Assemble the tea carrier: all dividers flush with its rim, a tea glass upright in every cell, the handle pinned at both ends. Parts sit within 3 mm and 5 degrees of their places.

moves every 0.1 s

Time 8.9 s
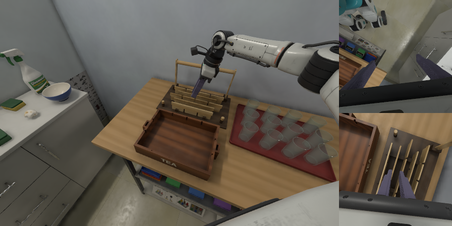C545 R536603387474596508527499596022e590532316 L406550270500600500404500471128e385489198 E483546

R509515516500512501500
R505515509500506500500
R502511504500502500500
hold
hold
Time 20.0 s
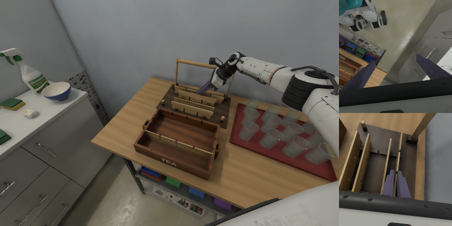C545 R546617406454584527538491592004e589545315 L406549270500600500404500471128e386488198 E483546

hold
hold
R500499500
R499491499
R499480499
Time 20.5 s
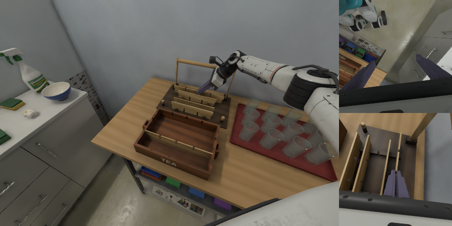C545 R546614406453584527538492592004e589545315 L406549270500600500404500471128e386488197 E483546

R500467499
R500461497
R493469483499500500500
R487482467
R482491456498500501500
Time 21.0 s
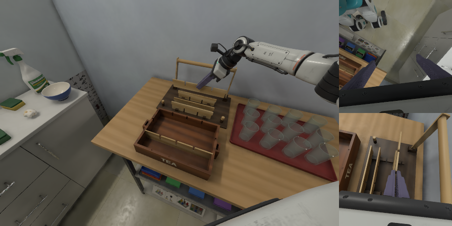C545 R543600399454585527538492592004e601536311 L406550270500600500404500471128e386488198 E483546

R480495451
R479498450498499502500
R478499450497499502500
R478500449
R478501449498500501500e514494488 Le500500499
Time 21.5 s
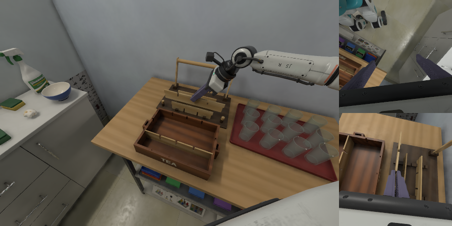C545 R531599369452585524539495592004e615533301 L406550270500600500404500471128e386488198 E483546

R479501450498500501500
R479502450497499501500
R480504452
R482504455498500501500
R486506466498500501500
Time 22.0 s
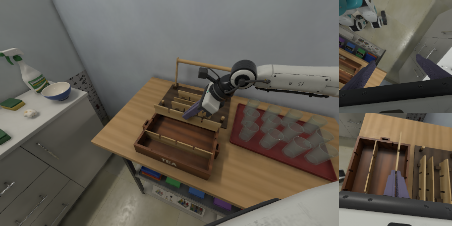C545 R520600344451584522539499592004e620532297 L406549270500600500404500471128e386488198 E483546

R491510479
R495509491
hold
R500500500
hold
hold
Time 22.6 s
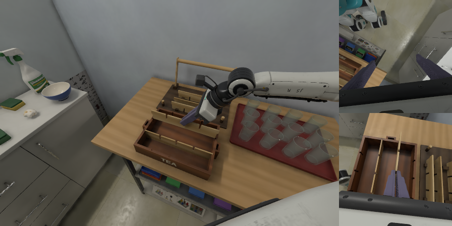C545 R518603340451585521538500592004e619533297 L406549270500600500404500471128e386488198 E483546

R500507500
R501516500
R501519500
R500517499
R499512499
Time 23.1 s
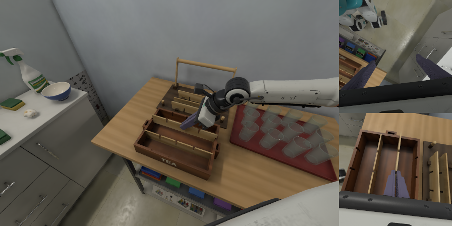C545 R518611340451585520538500592004e619536297 L406549270500600500404500471128e386488198 E483546

R500507500
R501504502
R502502504e499498501
R501502502e499496501
R500502500e500499500
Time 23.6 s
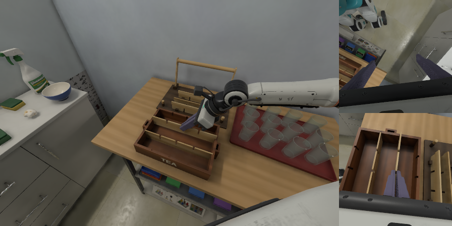C545 R519613340451585520538500592004e618536298 L406550270500600500404500471128e386488198 E483546

hold
R500501499
hold
hold
R500504500
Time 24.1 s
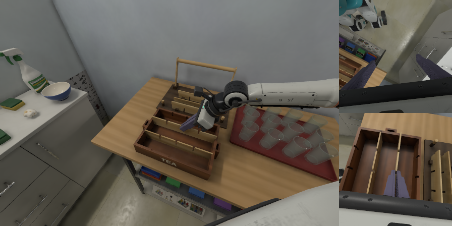C545 R518613340451585521538500592004e618536298 L406549270500600500404500471128e386488198 E483546

R500508500
R500510500
R500508500
R500505500
hold
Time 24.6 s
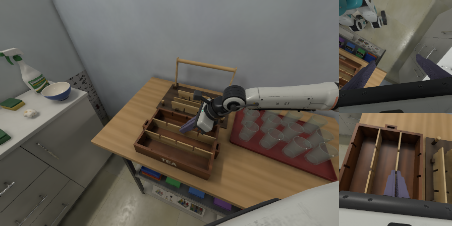C545 R518617340451584521538500592004e618537298 L406549270500600500404500471128e386488198 E483546

hold
R500501500500500499516
hold
hold
hold
hold
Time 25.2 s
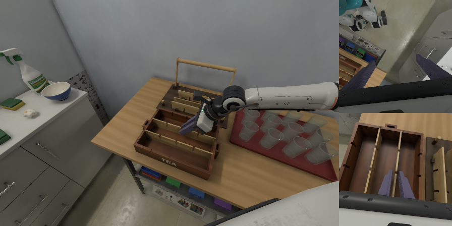C545 R519617340451585521538499592020e618537299 L406549270500600500404500471128e386488198 E483546

hold
R500493500
R500480500
R503468507499500498500
R507462518497500495500
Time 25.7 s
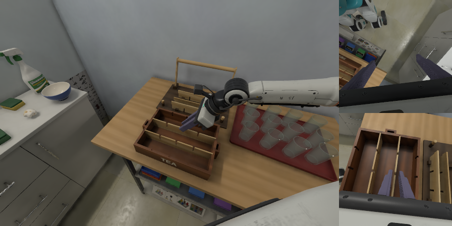C545 R519611340452585521538499592020e618535298 L406549270500600500404500471128e386488198 E483546

R511465529496500491500
R515474537495500488500
R518486543494500486500e470484523
R519499546494500485500
R518509544494500485500
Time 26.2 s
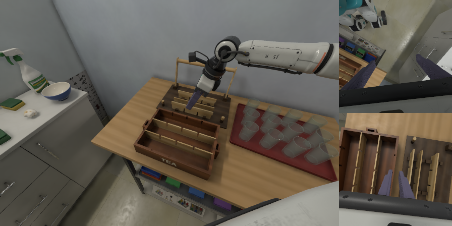C545 R527598362472595511538500592020e605527308 L406549270500600500404500471128e386488198 E483546

R516516538495500487500
R512520528497500490500
R508521516499501494500
R504516508
R502508503501500499500
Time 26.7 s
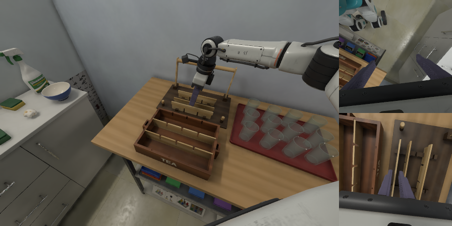C545 R533607374487599505539501592020e591530315 L406549270500600500404500471128e386488198 E483546

hold
R500501500
hold
hold
R500507500
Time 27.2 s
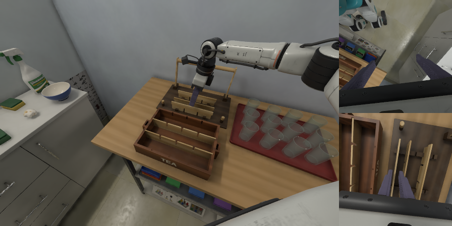C545 R533608375487599505538500592020e591530316 L406549270500600500404500471128e386488198 E483546

R500514499
R500517499
R499515500
R499513500
R500512500
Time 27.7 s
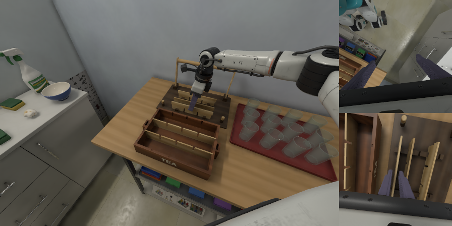C545 R533616374487599505538500592020e590533316 L406550270500600500404500471128e386488198 E483546

hold
R501502500
hold
R500500500500500500480
hold
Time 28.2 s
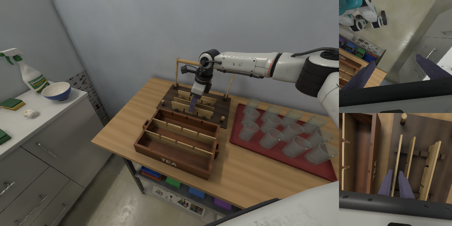C545 R533617374487599505538500592020e590534316 L406549270500600500404500471128e386488198 E483546

hold
hold
hold
hold
R500495500
R500486500
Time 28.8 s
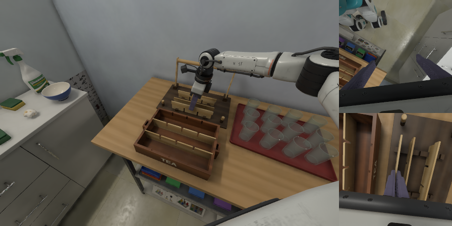C545 R533616374487599505538500592004e590534316 L406549270500600500404500471128e386488198 E483546

R500473500
R500462500
R496464496500496500500
R491476491500489500500
R488489488500484500500
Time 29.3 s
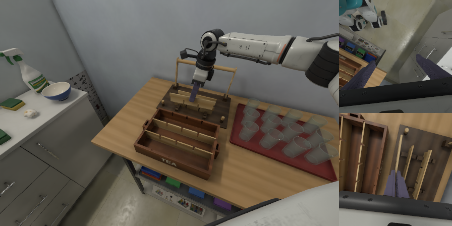C545 R530600372487599504528500596004e592528315 L406549270500600500404500471128e386488198 E483546

R486496486500482500500e495495502
R485498485500482500500
R485498485499482500500
R486498485499482500500
R486499485500482500500
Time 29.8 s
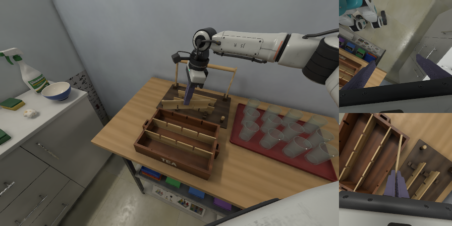C545 R523599364486599499494500600004e589526316 L406549270500600500404500471128e386488198 E483546

R486499485500482500500
R486499486500482500500
R486499486499482500500
R486499485499482500500
R486500485500482500500
